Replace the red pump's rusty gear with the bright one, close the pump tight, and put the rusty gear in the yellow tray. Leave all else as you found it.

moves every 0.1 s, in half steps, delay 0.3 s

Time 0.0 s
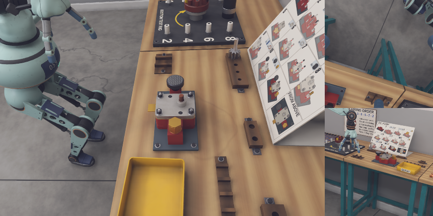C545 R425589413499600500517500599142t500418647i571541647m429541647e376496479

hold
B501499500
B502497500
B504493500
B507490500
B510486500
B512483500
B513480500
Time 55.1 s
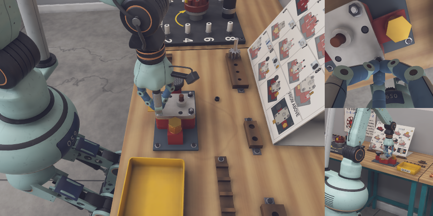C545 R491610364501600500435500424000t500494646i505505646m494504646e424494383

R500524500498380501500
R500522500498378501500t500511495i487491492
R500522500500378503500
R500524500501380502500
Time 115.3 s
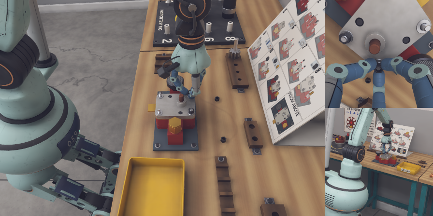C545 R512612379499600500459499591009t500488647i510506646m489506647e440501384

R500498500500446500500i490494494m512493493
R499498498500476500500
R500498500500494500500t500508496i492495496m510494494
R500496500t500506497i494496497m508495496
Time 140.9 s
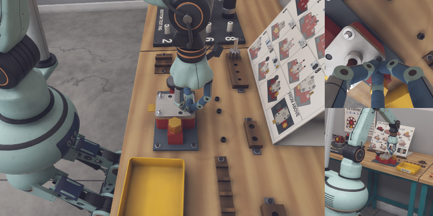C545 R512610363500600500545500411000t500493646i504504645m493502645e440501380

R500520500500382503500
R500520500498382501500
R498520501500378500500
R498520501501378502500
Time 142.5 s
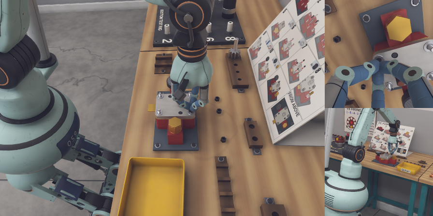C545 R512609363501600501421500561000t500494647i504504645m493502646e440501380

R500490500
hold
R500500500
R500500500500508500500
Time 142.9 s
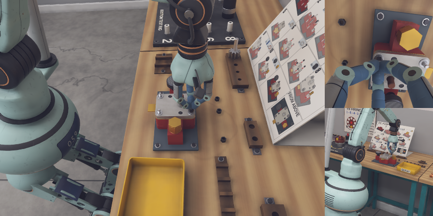C545 R512607363500600500410500543000t500494647i505504646m493502646e438500380

R500500500501550502500
R500500500501594502500t500510495i490493494m513494494
R500500500500612500500t500504498i497496498m506498498
R500500500500616500500
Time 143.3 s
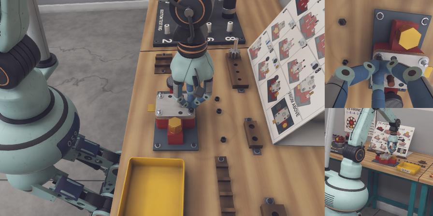C545 R512607363500600500414500550000t500494647i505504646m493502646e438500380

R500500500501620502500m506499497
R500502500501620502500t500505497
R500502500498618501500
R500500500498618501500
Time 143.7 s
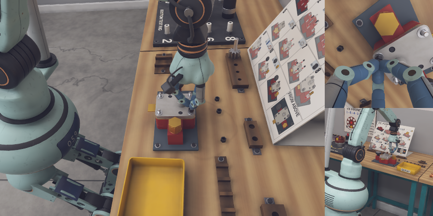C545 R512607363500600500480500598000t500492648i506504647m493503647e438500380

R500500500501618502500
R500500500501620502500m505499497
R500500500500616500500
R500500500500620500500
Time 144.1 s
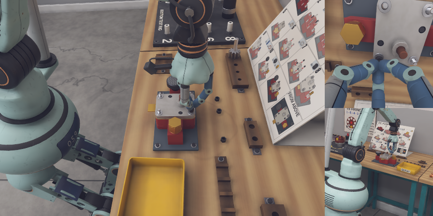C545 R512607363500600500565500576000t500492647i506504647m493503647e439500380

R500500500500620500500
R500500500500618500500
R500500500500618500500
R500500500501618502500t500504497
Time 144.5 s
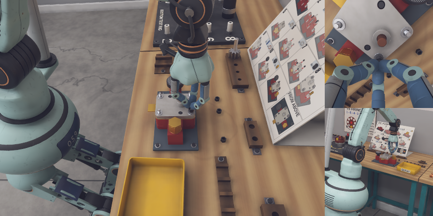C545 R512607363500600500600500497000t500493647i506504647m493503647e438500380

R500500500501620502500
R500500500500620500500
R500500500500618500500t500505498
R500500500500618500500
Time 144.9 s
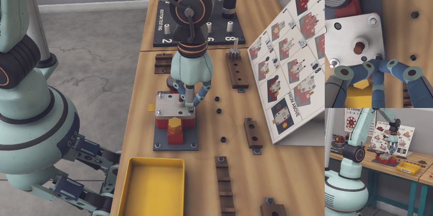C545 R512607363499600500560501420000t500492647i506504647m493503647e439500380

R500500500500618500500
R500500500500618500500
R500500500501618502500
R500502500501618502500
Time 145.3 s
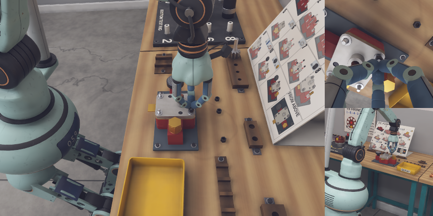C545 R512607363500600500475500403000t500492647i506504647m493503647e438500380

R500508500498618501500i497497498
R498514501498602501500
R500522500500520500500
R500524500500430500500
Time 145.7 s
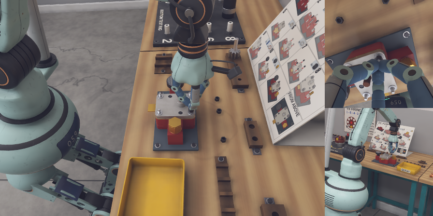C545 R512607363500600500409500459000t500492647i506504647m493503647e439500380

R500522500500388500500
R502520499500378500500t500508496i493494496m510497496
R500520500500378500500t500512493i488491492m515494492
R501520502500378500500t500513493i487491492
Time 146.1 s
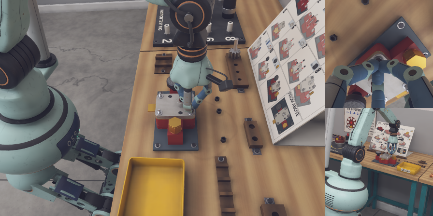C545 R512609363500600500410500456000t500492647i505504646m493502646e440501380

R501520502500380500500m515493492
R500520500501378502500
R500520500501378502500t500513494i487491492
R501520502500380500500
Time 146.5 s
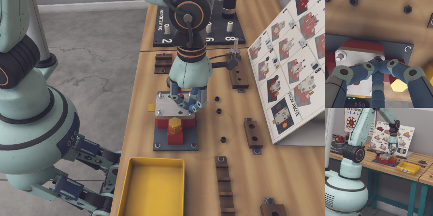C545 R512609363500600500479500402000t500493646i504504645m493502645e439501380

R501520502500380500500
R500520500501376502500
R500520500501382502500m516493492
R500520500500380500500
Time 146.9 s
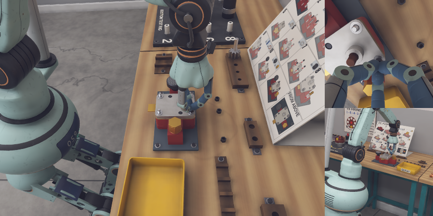C545 R512609363501600500564499423000t500494647i504504645m493502645e439501380

R500520500500380500500
R498520501498380501500
R498520501500380503500
R498520501500378503500
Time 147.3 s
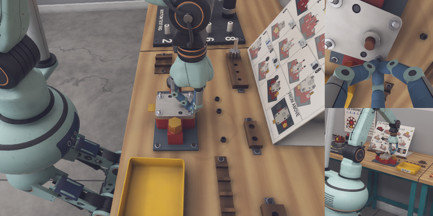C545 R512609363501600500600499502000t500494647i504504646m493502645e439501380

R498520501501380502500
R498520501500380500500
R498520501498380501500
R498520501498378501500
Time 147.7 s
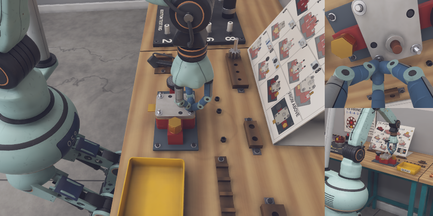C545 R512609363500600500560500580000t500494647i504504646m493502646e439501380

R498520501500378503500
R497520500500378503500
R497520500498382501500
R497516500500388500500
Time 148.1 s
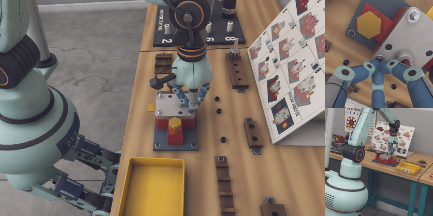C545 R512609363501600500475500597000t500494647i504504646m493502646e439501380

R499500498501428502500
R499484498500472503500
R500482500
hold
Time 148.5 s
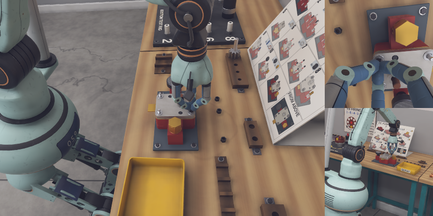C545 R512609363500600500412500548000t500494647i504504646m493502646e439501380

hold
hold
hold
R500500500500546500500
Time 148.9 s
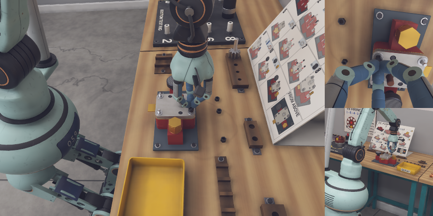C545 R512607363499600500410499543000t500494647i505504646m493503647e438500380

R500500500500592500500t500507495i492494494m510496494
R500500500500606500500t500496498i503500498m499502498
R500500500500608500500t500489499i511504500m491507500
R500500500500608500500t500489500i511505501m491507501
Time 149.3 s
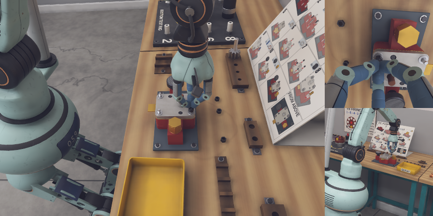C545 R512606363500600500430500571000t500493647i505504646m493503647e438500380

R500500500501610502500
R500500500501606502500
R500500500500608500500i501501500m499501500
R500500500500608500500t500501500
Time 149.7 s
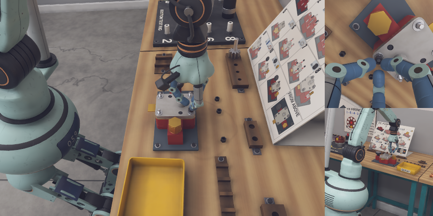C545 R512606363500600500495500600017t500483646i514508646m486508647e438500380

R500500500501608502500
R500500500501610502500
R500500500501610502500m500499500
R500500500500610500500
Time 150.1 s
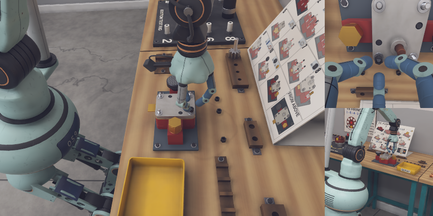C545 R512606363500600500569500572021t500482647i516509646m484509647e438500380

R500500500498604501500
R500500500500566500500
hold
hold
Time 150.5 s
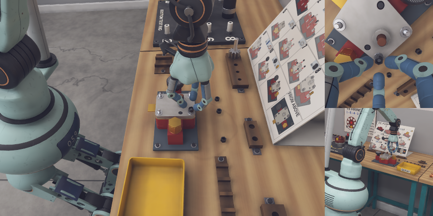C545 R512606363500600500600500499020t500482647i516509646m484509647e438500380

hold
R500512500501516502500
R500524500501530502500
R500526500500522500500
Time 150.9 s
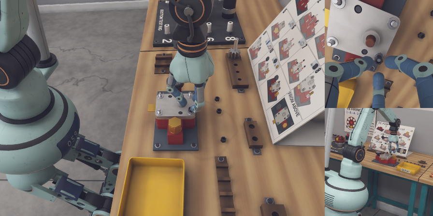C545 R512606363500600500598500480020t500482647i516509646m484509647e438500380

R500520500499510498500
R500512500
R500504500
hold
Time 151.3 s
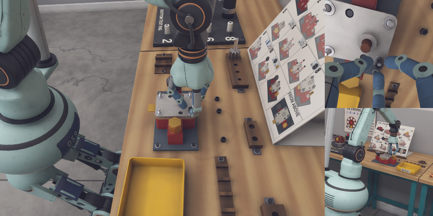C545 R512611363500600500594500465020t500482647i516509646m484509647e440501380

hold
Rt500505500i496498500m505498500
hold
Rt500505500i496498500m505497500
Rt500505500i496498500m505497500
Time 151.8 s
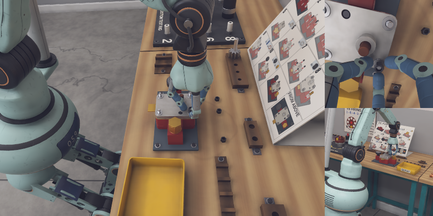C545 R512612363500600500594500465018t500483647i515509646m485508647e440501380

Rt500503500i496498500m501499500
Rt500502498i497498498m504497497
Rt500505496i493496495m508495494
Rt500507496i491495494m511494494
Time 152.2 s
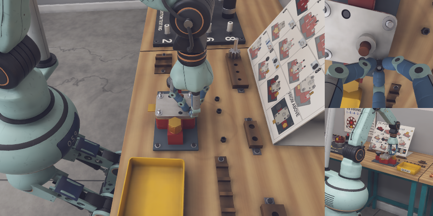C545 R512612363500600500594500465010t500488647i512507647m489507648e440501380

R500500500500480500500t500506497i493496496m508496496
R500500500500442500500
R500498500500416500500
R500498500500408500500m508495496
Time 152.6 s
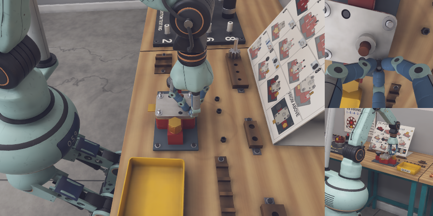C545 R512612363500600500596500471009t500488646i511506646m490506646e440501380

R500498500500410500500t500507497i492496496m509495495
R500500500500408500500t500508496i491495495m510494494
R500498500500428500500i490495495m511494494
R500498500500466500500
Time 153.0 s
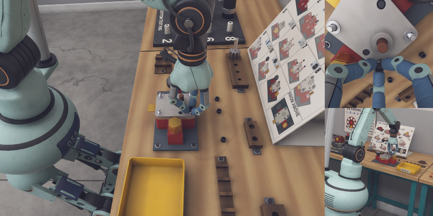C545 R512611363500600500593500536009t500488646i511506646m490506646e440501380

R500496500i490494495
hold
R500498500
Rt500506497i491495495m509494495
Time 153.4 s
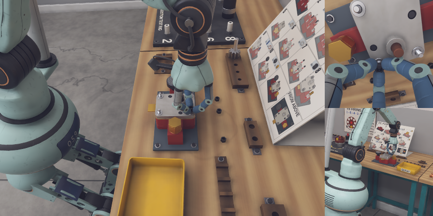C545 R512611363499600500577500564008t500488646i511506646m490506646e440501380

Rt500505498i493496496m507495496
hold
hold
R500496500m507496496
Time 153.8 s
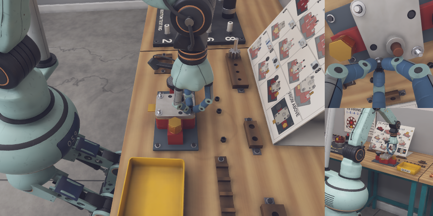C545 R512611363499600500577500564008t500488646i511506646m490506646e440501380

R500488500500502500500
R501476502500512500500
R508466501500526500500
R534470501500542500500
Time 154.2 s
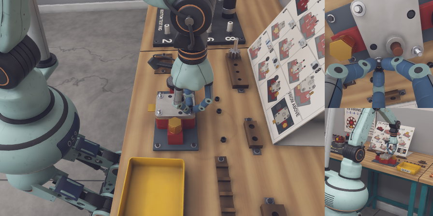C545 R512610363499600500578500563009t500488646i511506646m490506646e440501380

R562484501500554500500
R579508503500566500500
R581528501500574500500t500508496i492496495m509495495
R558556502500576500500i491495495m510494495
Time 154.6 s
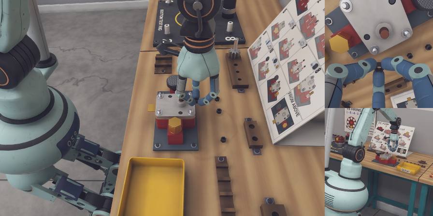C545 R519604363500600500593500538009t500488646i511506646m490506646e443502380

R531578500500574500500t500509496i490495495m511494494
R513580500500562500500
R503570500499550498500t500508496
R498552501499536498500
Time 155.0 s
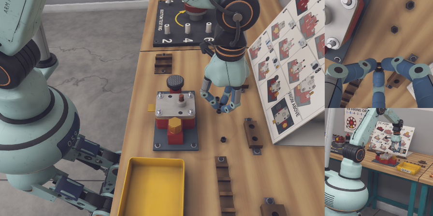C545 R532615364499600500598501481008t500488646i511506646m490506646e456512378

R498536501502524499500
R500518500
hold
R500500500499500498500
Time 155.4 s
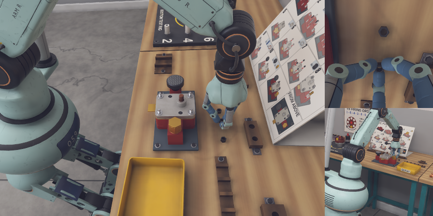C545 R532628364499600501588501453008t500489646i511506646m490506646e461516377

hold
hold
Rt500506497i492495496m508495496
Rt500502499i497498499m503498499
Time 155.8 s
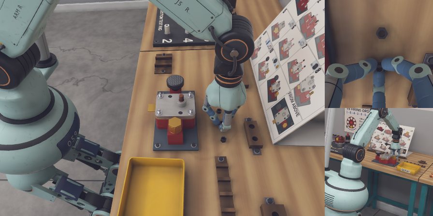C545 R532628364500600500588500453008t500489646i511506646m490506646e461516377

Rt500499500i501501500m499501500
Rt500497500i503502500m497502500
Rt500496500i503502500m496502500
hold
Rm497501500
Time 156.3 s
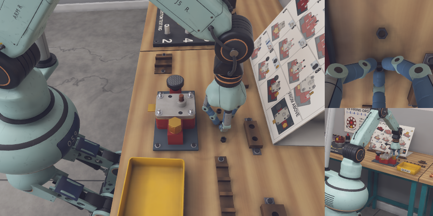C545 R532628364500600500588500453011t500487646i513507646m489507647e461516377

Rt500499500
R500496500t500499500
R500482500
R500470500t500499500
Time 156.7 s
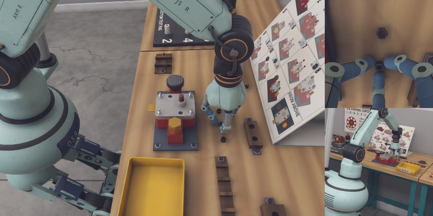C545 R532628364500600500588500453018t500484646i515509647m485509647e461516377

R500478500
hold
R500500500
hold
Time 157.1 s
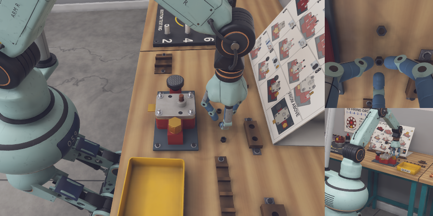C545 R532623364500600500588500453019t500482646i515509647m485509647e459515377

R499494498500496500500t500494500i505503500m495503500
R500474500500478500500t500492500i507504500m493504500
R498448501500456500500
R490422503500428500500m497502500
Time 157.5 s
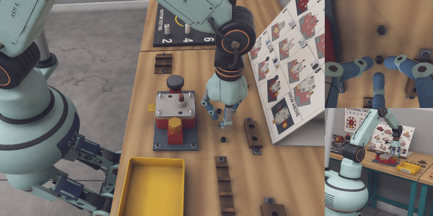C545 R532622364500600500590500456025t500479646i517510646m482510647e459515377

R478412505500408500500
R453422512500396500500
R427444521500390500500
R411470526500398500500
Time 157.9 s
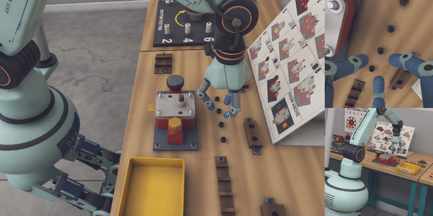C545 R530608364500600500600500502035t500474646i522513647m478513647e452508379

R409490525498412501500
R425500519498432501500
R447502514501454502500
R471502508501476502500
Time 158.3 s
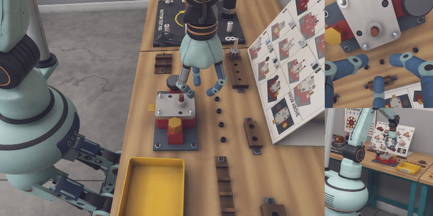C545 R512600369500600500571500571035t500474646i522513647m478513647e435498382

R491500502
hold
hold
R504518499498500501500
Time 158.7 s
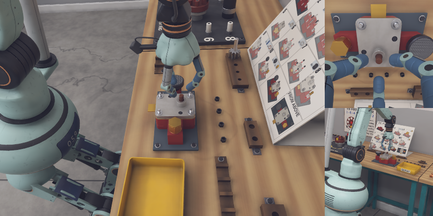C545 R505600371500600500554500584035t500474646i522513647m478513647e429496383

R508534501
R508544501500498500500
R503548500
R500540500
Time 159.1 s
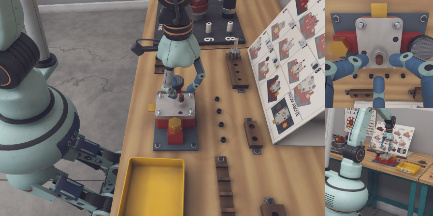C545 R506604371499600500554501584035t500474646i522513647m478513647e432497383

R502526499
R500514500
hold
hold
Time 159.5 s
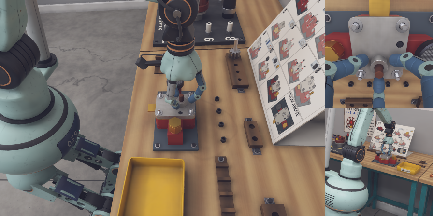C545 R506612371499600500553500585035t500474646i522513647m478513647e436499382

Rt500504500i496498500m504497500
hold
Rt500504500i496498500m505497500
Rt500504500i496497500m505498500
Rt500504500i496497500m505498500
